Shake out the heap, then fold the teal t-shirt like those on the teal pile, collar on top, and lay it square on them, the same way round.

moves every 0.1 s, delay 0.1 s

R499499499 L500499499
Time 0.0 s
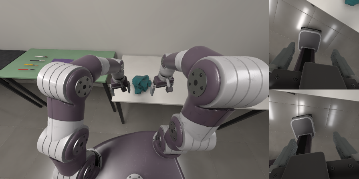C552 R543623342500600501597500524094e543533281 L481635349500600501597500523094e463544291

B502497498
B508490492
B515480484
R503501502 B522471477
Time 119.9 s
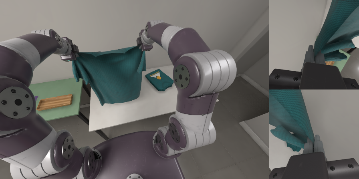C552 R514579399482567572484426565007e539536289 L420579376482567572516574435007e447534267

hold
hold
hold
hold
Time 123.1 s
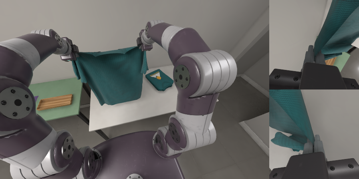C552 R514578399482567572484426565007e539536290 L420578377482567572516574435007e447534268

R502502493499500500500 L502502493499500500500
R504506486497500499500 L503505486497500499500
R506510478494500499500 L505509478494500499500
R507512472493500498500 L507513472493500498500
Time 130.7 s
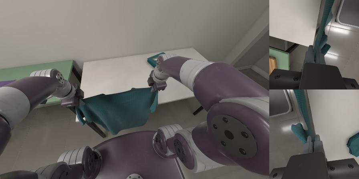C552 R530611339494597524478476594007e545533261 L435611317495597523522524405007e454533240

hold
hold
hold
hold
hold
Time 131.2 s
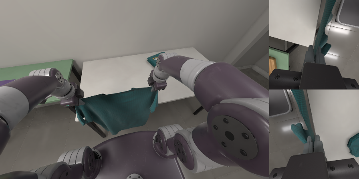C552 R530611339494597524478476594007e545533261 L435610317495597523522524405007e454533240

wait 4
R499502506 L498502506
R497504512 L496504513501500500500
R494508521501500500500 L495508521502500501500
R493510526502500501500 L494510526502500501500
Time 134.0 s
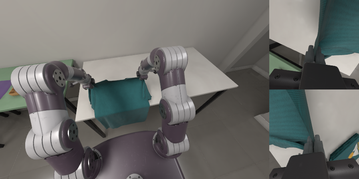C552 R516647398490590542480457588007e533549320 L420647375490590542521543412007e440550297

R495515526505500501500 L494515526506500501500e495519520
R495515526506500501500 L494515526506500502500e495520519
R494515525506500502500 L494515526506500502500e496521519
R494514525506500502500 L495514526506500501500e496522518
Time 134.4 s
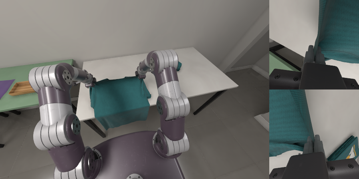C552 R513654409489587548480451585007e531557328 L418653386488587548520550415007e438557306

R495514526506500501500 L494514526506500501500e495522518
R494514527506500501500 L494514526506500501500e495524518
R494514527506500501500 L494514526506500502500e496525518
R494514526506500501500 L494514526506500502500e497526517
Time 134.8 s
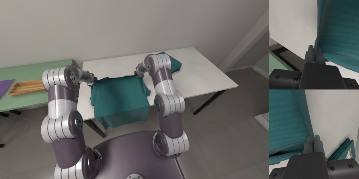C552 R511660420487583554481445581007e530566335 L415660398487583554519556419007e436566313

R494513526506500502500 L494514526506500501500e496527517
R494514526506500502500 L494514527506500501500
R494514527506501501500 L494513527506500501500
R494513526506501501500 L494512526506500501500
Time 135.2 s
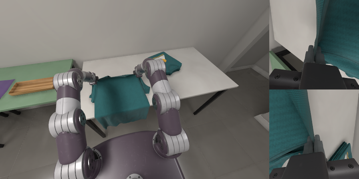C552 R508667431486579560482438577007e528577342 L413666409486579560518562424007e434577319

R495509521505500501500 L495510520505500501500
R497507514504500501500 L496507514504500501500
R499502507 L498502507
L500499502
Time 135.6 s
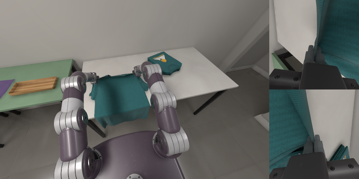C552 R506671439485575564483434573007e527587346 L411671417485575564517566427007e433587323

hold
R501499499501500500500
hold
hold
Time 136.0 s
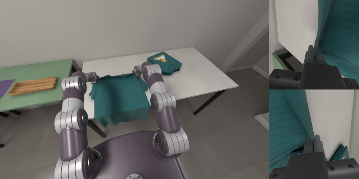C552 R506671440485575565483434573007e527588346 L411671417485575565517566427007e433588324

R500498499
B501500500
B508500500
B520500500
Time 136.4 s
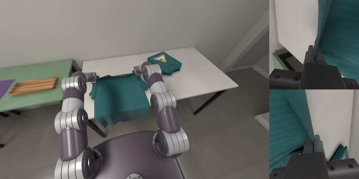C552 R506671440485575565483433573007e527588346 L411671418485575565517567427007e433588324

B533500500
B543500500
B550500500
B554500500
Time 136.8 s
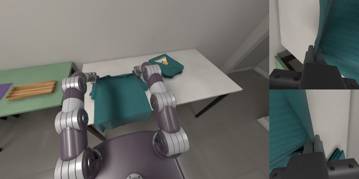C552 R506671440485575565483434573007e527588344 L411671418485575565517566427007e434589322

B555500500
L500498498 B551500501
B543500501
B534500500
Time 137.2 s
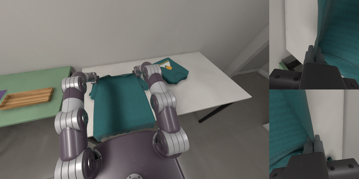C552 R506672439485575565483434573007e528588343 L411671417485575565517566427007e434588320

B523500500
B511500500
hold
hold
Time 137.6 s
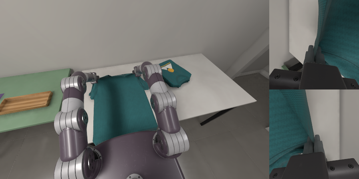C552 R506671438485575565483434573007e527587344 L411671416485575565517566427007e434587322

hold
hold
hold
hold
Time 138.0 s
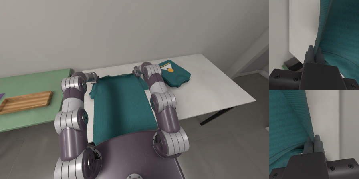C552 R506671440485575565483434573007e527588346 L411671417485575565517566427007e433588324

hold
hold
hold
hold
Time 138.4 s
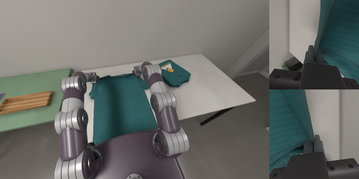C552 R506671440485575565483433573007e527588346 L411671417485575565517567427007e433588324

hold
hold
hold
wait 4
R500500502500501501500 L499500501501499499500
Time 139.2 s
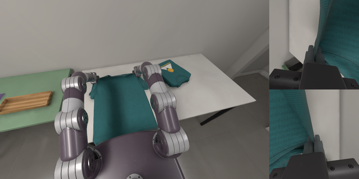C552 R506671439485575565483433573007e527588346 L411671417485575565517567427007e433588324

R500502505500502502500 L499502505501498498500
R500504509501504504500 L498504509502496497500
R500507511501505505500 L497506511503495496500
R499507512501506506500 L497508512504494495500
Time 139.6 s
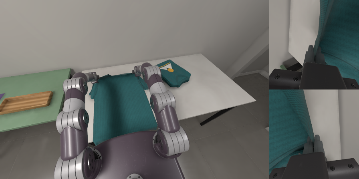C552 R506673443485574566489433573007e527591347 L410672420485574565522567429007e433591325

R499508511501507506500 L497508511504494495500
R499509508501507506500 L498509509503494495500
R499509506500506506500 L498509507503494495500
R499509505499507507500 L499510505503493494500
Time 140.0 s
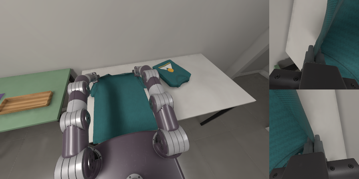C552 R505677447485572567502432573007e527599349 L409677425485572567534568435007e432600327

R500510505499507507500 L499511504502493494500
R500511504500507506500 L499511503501493494500
R500511502499506506500 L499510502502494494500
R500509500499505505500 L500509500502495495500
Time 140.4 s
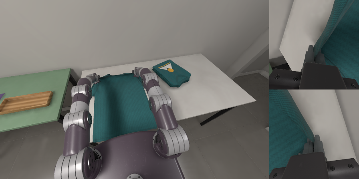C552 R505682450484572568515434574007e527606350 L408682427484572567546566440007e432608327

R500506499500504503500 L500506499501496497500
R500502499500502502500 L500503499501498498500
R500500499500501501500
hold
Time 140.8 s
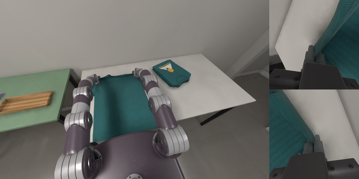C552 R505684450484572567521436574007e526610350 L408684428485572568551564443007e432612328

hold
hold
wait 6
R499499499500500500506 L502499499500499500505
R497499499500500500518 L503499500500499501517
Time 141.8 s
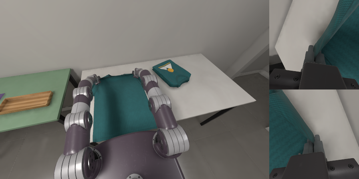C552 R505684450484572568522436573007e526610350 L408684428485572568551565443007e432612328

R497498500 L502498502
R499497502500500500508 L500496503500500500508
R499495503 L499494504
R499491504501500500504 L499492504500500500504
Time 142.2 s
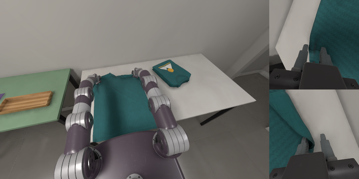C552 R503684451484572568521436574033e526612350 L409684429484572568551565444032e433614328

R499486503 L500485503
R500483502500500500500 L500483500
R500487500 L500486499
hold
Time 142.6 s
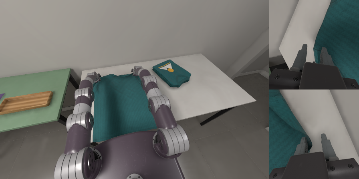C552 R503679453484572568521435573037e526611350 L408679431484572568551565444036e433614328

hold
hold
hold
hold
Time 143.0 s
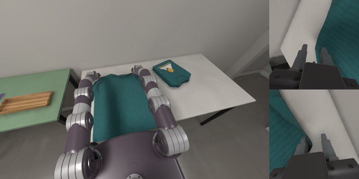C552 R503678453484572568521436573037e526611350 L408678431484572568551565444036e433614328

R501498497 L501498497
R501498496 L501498496
hold
L501498497
hold
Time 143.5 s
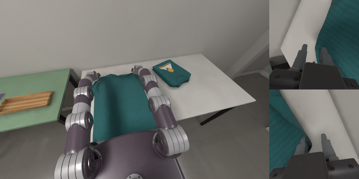C552 R503678453484572568521435573037e526610350 L408678431484572568551565444036e433612328

hold
R504490495499502501504 L499491494500498498505
R508480492498505503514 L497481489499496497514
R513470487497508504500 L493471483499493495500
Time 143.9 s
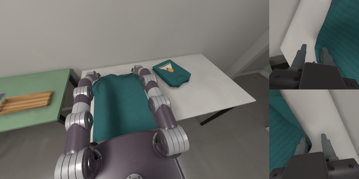C552 R504677452485572567523436574041e526608350 L408677430484572567553564444041e433610327

R518467483496510505500 L491467477498490493500
R522470480494511505500 L488470473497488492500
R524477480492512505503 L487477471495488492503
R525480480492513505500 L485480471494487492500
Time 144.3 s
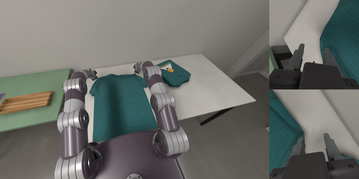C552 R510665446488575565537442573051e529590348 L405665422482575564565558450050e431591325

R527482479492514505500 L484482470494487492500
R528483478491514505500 L483483468495487493500
R530483478491513504503 L482484467495486493504
R531485478492513504500 L481485466494486492500
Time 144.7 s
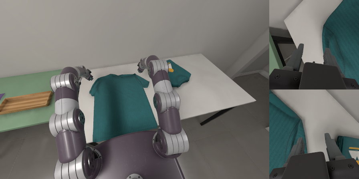C552 R522658438494581558555454570054e533578343 L398658410480581555579546460053e429579319

R532487478492513505500 L480487466494487492500
R534490477492513505500 L479489465494487492500
R536491476491513504503 L477491463494487493500
R537493476491513504500 L476493462495487493500
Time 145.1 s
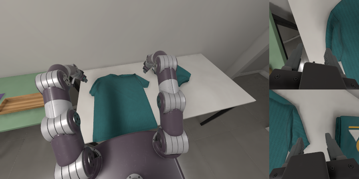C552 R535652429498587549570466563057e539569339 L390652396480587544590534474057e425570313

R537495477492513504500 L476495462495487493503
R531497480494511504500 L480497468495489494500
R523498485495508503500 L485499476496492495500
R512499492 L492500487
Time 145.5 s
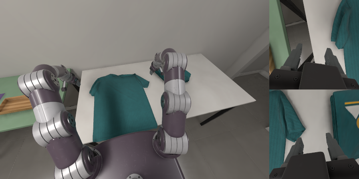C552 R550650420501592540582476552060e546564336 L380650382482592535596524488060e420565307

R505500497
hold
hold
hold
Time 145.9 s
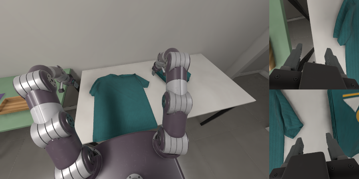C552 R553651418501593538584479550060e548564336 L378650378483593533597521491060e419565306

hold
hold
hold
R499499500 L500500500
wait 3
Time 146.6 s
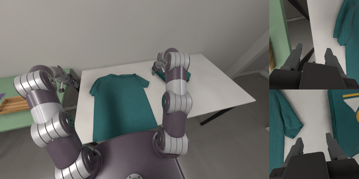C552 R553650419501593537584479550060e548564336 L378651379483593533597521491060e419565306

R494502500500501502500 L504501502501497499495
R485504502501501503500 L508504505502494498483
R477509505502502505500 L512510508503490497500
R471512506502502506497 L514514510504488496489
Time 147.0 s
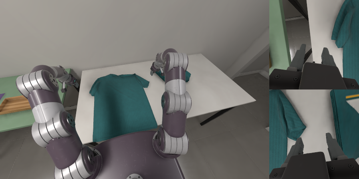C552 R548652420499592538585481549060e547565337 L380652380483593534598519497043e419566307

R470515507502502507500 L515517511505487495500
R471516507502502508500 L514518511505487495488
R474518506503502508500 L513519510505487495500
R476520505503502508497 L513521510505487495490
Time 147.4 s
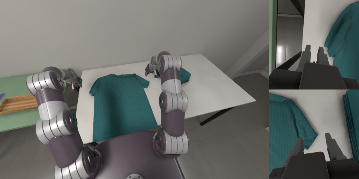C552 R536659423491591541588489546057e543569339 L386660385482592536598512517020e422569311

R478521506502502508500 L512522511505487495500
R480523507502502508500 L511524511505487495491
R483525506502501507500 L510524510504489496500
R485526506502501506500 L509526509503491497500
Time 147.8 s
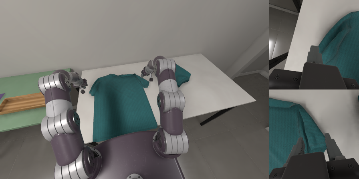C552 R527669426482588544590497543054e540577343 L391670390482590539593503536000e423576315

R487528506502501503500 L508529509502494498500
R489530505 L506530509
R493526503 L505526506
R496518502 L504518504
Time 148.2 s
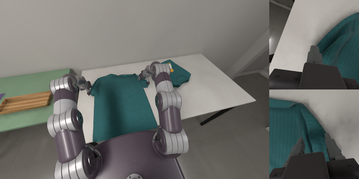C552 R522681428479587545591500542054e538587347 L394683395481590539590500543000e424586320

R498509500 L502508501
hold
R500499498500500500497 L500499499
R501499499500500500508
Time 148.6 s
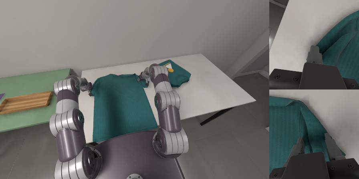C552 R521685429479587545591500542054e537592348 L395686395481590540590500543000e424591321

hold
hold
R500499498
hold
hold
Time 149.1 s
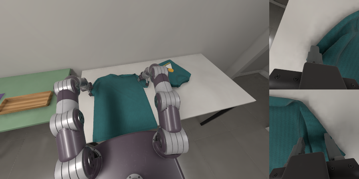C552 R521685429479587545591500542052e537592348 L395686396481590540590500543000e424591322

hold
R500501499
R500502499
R500503499
R501502499500500500490
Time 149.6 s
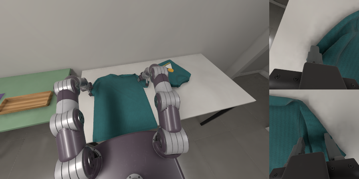C552 R521686429479587545591500542052e537592348 L395686396481590540590500543000e424591322

R502500500
R504498501501500501490
R505499501
R505499501500500500490
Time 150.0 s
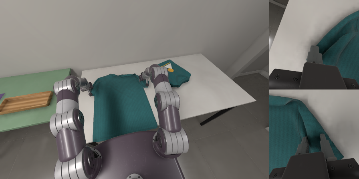C552 R521686429479587545591500542032e538593349 L395686396481590540590500543000e424591322

R504499500
R504499500500500500490
R505499500
R505499501500500500494
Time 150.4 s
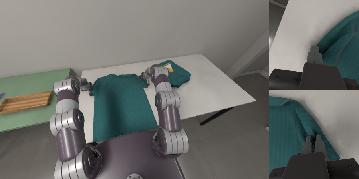C552 R523686430479587545591500542012e539594349 L395686396481590540590500543000e424591322

R505499501
R504499500
R503499500
hold
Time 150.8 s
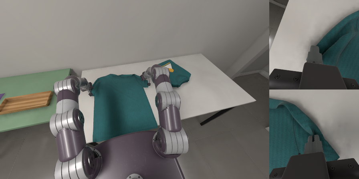C552 R525686431479587545591500542004e540594349 L395686396481590540590500543000e424591322

hold
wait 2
L500501499
L500504499
L500505499
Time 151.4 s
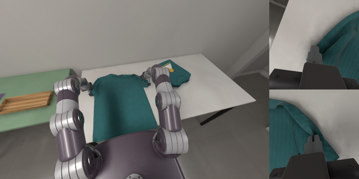C552 R525686431479587545591500542004e540595349 L395687396481590540590500543000e424591322

L500503499
hold
L500500499
hold
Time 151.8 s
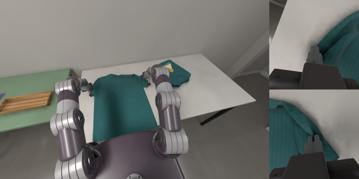C552 R525686431479587545591500542004e540595349 L394688396481590540590500543000e424592322

hold
L498500500501501500500
L493499501501502501500
L489499501502503501500
L488498501502503501500
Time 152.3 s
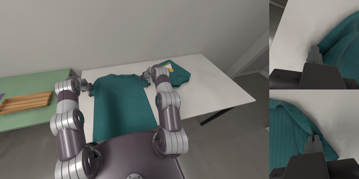C552 R525686431479587545591500542004e540595349 L393688396482590541591500541000e423593322

L488498502502502501500
L488498503502502501500
L488497503502502500500
L488496503502502500500
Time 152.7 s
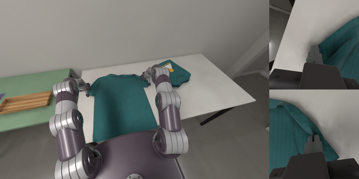C552 R525686431479587545591500542004e540595349 L388688397482588543593500538000e421594321

L489497503502503501500
L490499504502503501500
L489499505502502501500
L489500505502502501500
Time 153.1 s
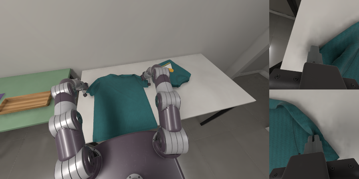C552 R525686431479587545591500542004e540595349 L384687399483587546594500534000e418597321

L489500506502502501500
L490499506502502500500
L490499506502502500500
L490499507502503501500
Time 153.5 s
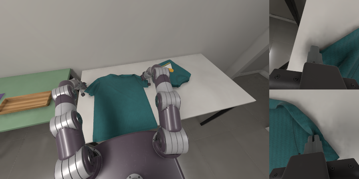C552 R525686431479587545591500542004e540595349 L379688402484586549595500532000e415602320

L492500505502502501500
L497499502
hold
R501499499
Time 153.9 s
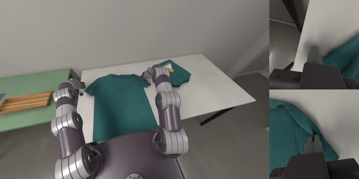C552 R525686431479587545591500542004e540595349 L375688404485585551596500529000e414607320

hold
R501495501501501500500 L500495498500500500510
R502489504502502500500 L501489496499500500508
R503482509503503501500 L502480492498500500510
